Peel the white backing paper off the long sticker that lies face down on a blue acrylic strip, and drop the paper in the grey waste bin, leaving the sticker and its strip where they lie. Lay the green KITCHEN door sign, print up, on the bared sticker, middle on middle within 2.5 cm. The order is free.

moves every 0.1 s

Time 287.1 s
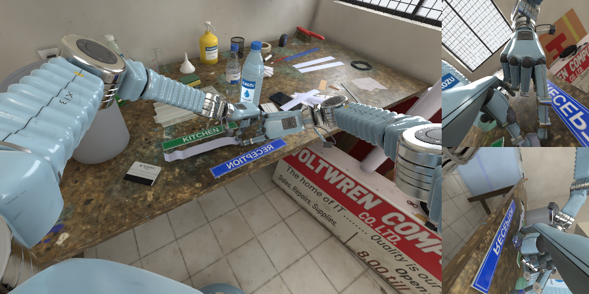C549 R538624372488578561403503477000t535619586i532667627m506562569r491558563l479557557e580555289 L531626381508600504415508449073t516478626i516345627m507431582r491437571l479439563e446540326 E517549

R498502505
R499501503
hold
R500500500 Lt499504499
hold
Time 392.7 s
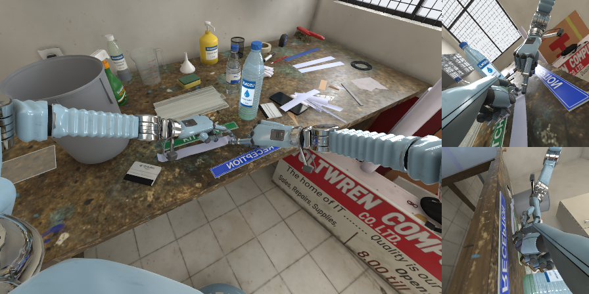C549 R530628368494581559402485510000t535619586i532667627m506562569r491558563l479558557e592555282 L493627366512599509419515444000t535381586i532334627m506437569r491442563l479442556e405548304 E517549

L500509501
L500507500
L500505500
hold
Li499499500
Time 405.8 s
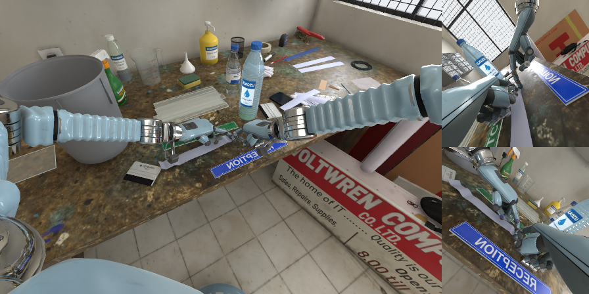C549 R526624355508599486451516586000t535619586i532666627m506562569r491558563l479558557e583524290 L493630366512599509419515443000t535381586i532333627m506437569r491442563l479442556e405551304 E517549

R502499498
R503499497
R504499497
R504499498
R505497499 L500499500
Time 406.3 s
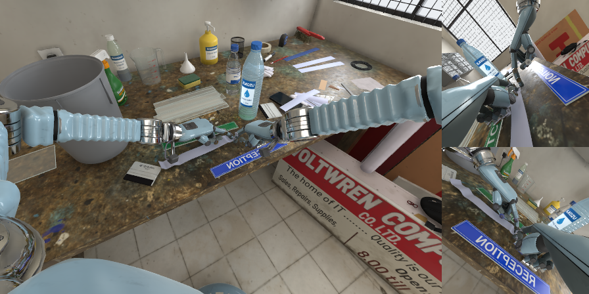C549 R527623354508599487451516586000t535619586i532667627m506562569r491558563l479558557e585524290 L493630366512599509419515444000t535381586i532333627m506437569r491442563l479442556e405551304 E517549

R506496499
R507496499
R506496499
hold
R501499500
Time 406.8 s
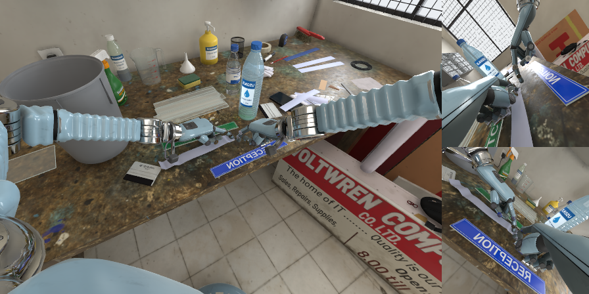C549 R530622354508599487451516586000t535619586i532667627m506562569r491558563l479558557e586522288 L493630366512599509419515444000t535381586i532333627m506437569r491442563l479442556e405551304 E517549

hold
hold
R504500502502494499500
R507499505505489498500
R507499507506487499500
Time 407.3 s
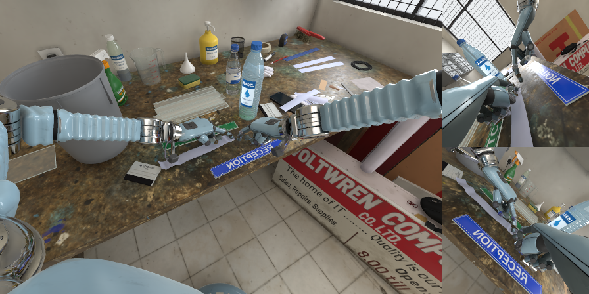C549 R532621356511599492442513581000t535619586i532667627m506562569r491558563l479558557e587521288 L493630366512599509419515444000t535381586i532333627m506437569r491442563l479442556e406551304 E517549

R508500507506487499500
R507499507506487498500
R507499507506487498500i500500501
R506499508506487499500
R506499507505487498500
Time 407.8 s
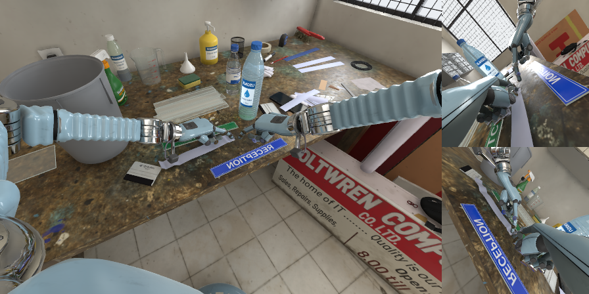C549 R536621361514599506424507565000t535619586i532667627m506562569r491558563l479558557e586522288 L493630366512599509419515444000t535381586i532333627m506437569r491442563l479442556e405551304 E517549

R506498507505487498500
R505498508506487498500
R504499509506488497500
R504499509505488496500
R502498509505488496500
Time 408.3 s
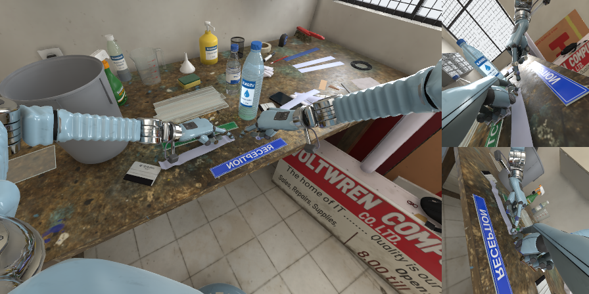C549 R538620366517597520411506545000t535619586i532667627m506562569r491558563l479558557e583524290 L493630366512599509419515443000t535381586i532333627m506437569r491442563l479442556e405551304 E517549

R501497509506488496500
R502498509506488495500
R502498509505488495500
R500497509505488495500
R499498508505488495500
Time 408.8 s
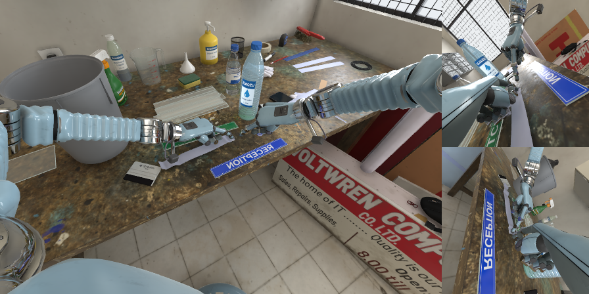C549 R539619372519592534404511524000t535619586i532667627m506562569r491558563l479558557e579526293 L493630366512599509419515443000t535381586i532333627m506437569r491442563l479442556e406551304 E517549

R499498508506488495500e495511504
R498499508506488496500e497514502
R498499508505488495500
R496500507505488495500
R495500506505488494500
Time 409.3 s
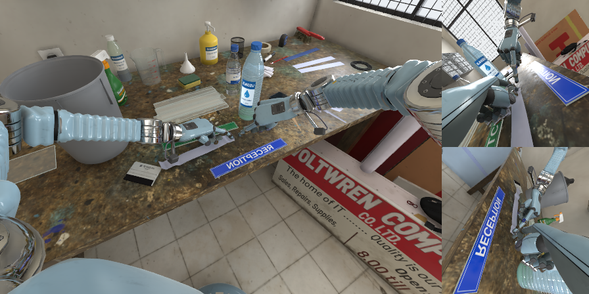C549 R537619377517586547402518502000t535619586i532667627m506562569r491558563l479558557e574533295 L493630366512599509419515443000t535381586i532333627m506437569r491442563l479442556e406551304 E517549

R495500506505488494500e490511503
R496500505504490494500
R497501503503492495500
R497500502502494497500
R498501502502496498500
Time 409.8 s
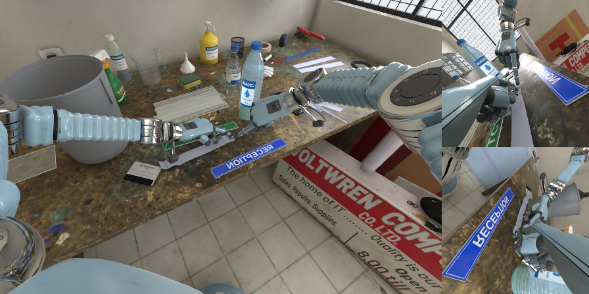C549 R535618379516582555405527488000t535619586i532667627m506562569r491558563l479558557e569537297 L493630366512599509419515444000t535381586i532333627m506437569r491442563l479442556e406551304 E517549

hold
hold
hold
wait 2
R499500499
R498501498
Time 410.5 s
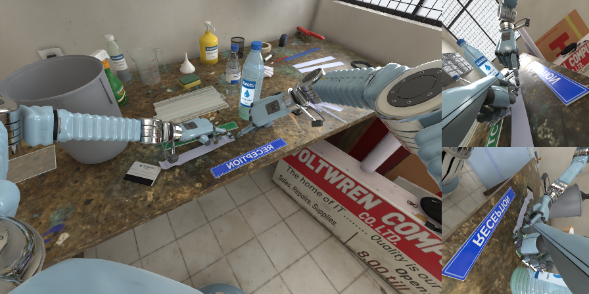C549 R535619379516581556405528487000t535619586i532667627m506562569r491558563l479558557e568537297 L493630366512599509419515444000t535381586i532333627m506437569r491442563l479442556e406551304 E517549

R497501497
hold
R499500498
hold
hold
R500500500
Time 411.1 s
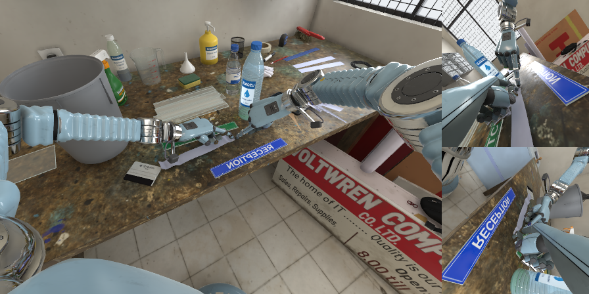C549 R534619378516581556405528487000t535619586i532667627m506562569r491558563l479558557e569536297 L493630366512599509419515444000t535381586i532333627m506437569r491442563l479442556e406551304 E517549

hold
hold
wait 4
R500500500
hold
R500500499
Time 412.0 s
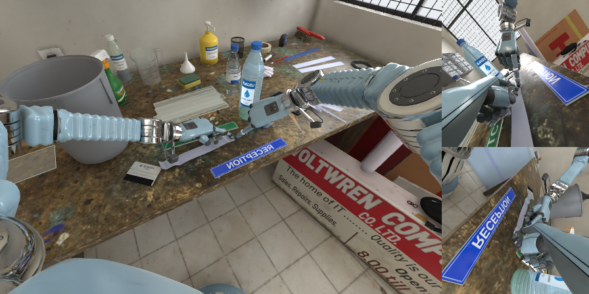C549 R534619379516581556405528487000t535619586i532667627m506562569r491558563l479558557e569537297 L493630366512599509419515443000t535381586i532333627m506437569r491442563l479442556e406551304 E517549

hold
hold
R500500500
hold
R500501499
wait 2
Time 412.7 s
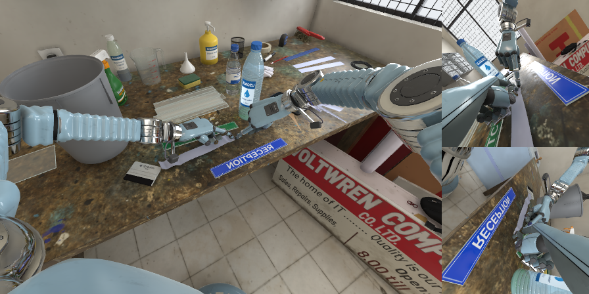C549 R534620379516581556405528487000t535619586i532667627m506562569r491558563l479558557e569537297 L493630366512599509419515444000t535381586i532333627m506437569r491442563l479442556e406551304 E517549

R500500500
Ri500500499
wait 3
R500500500i500500501
hold
hold
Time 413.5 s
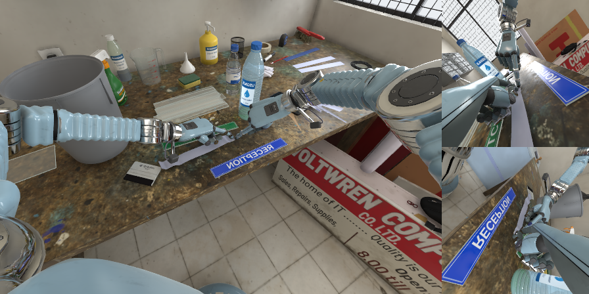C549 R534620379516581556405528487000t535619586i531667627m506562569r491558563l479558557e568537297 L493630366512599509419515444000t535381586i532333627m506437569r491442563l479442556e406551304 E517549

hold
R501500499i501500500
R501499499
R501498498i501500499
hold
R500498499
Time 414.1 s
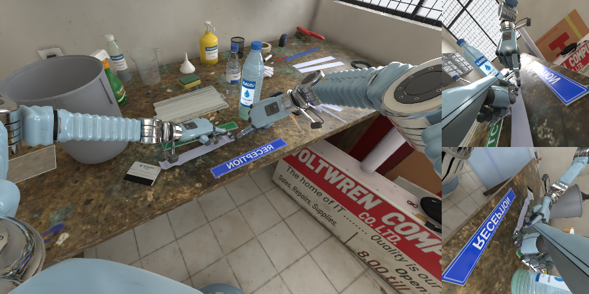C549 R534619378516581556405528487000t535619586i532667627m506562569r491558563l479558557e569536296 L493630366512599509419515444000t535381586i532333627m506437569r491442563l479442556e405551304 E517549

hold
R499499499
R499500499i500500501
hold
hold
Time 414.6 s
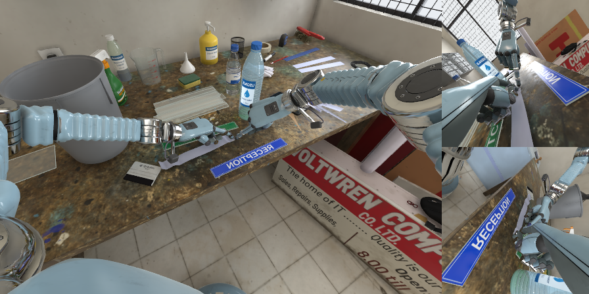C549 R534619378516581556405528487000t535619586i532667627m506562569r491558563l479558557e569535296 L493630366512599509419515444000t535381586i532333627m506437569r491442563l479442556e406551304 E517549

hold
R499500499
hold
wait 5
R499500499
hold
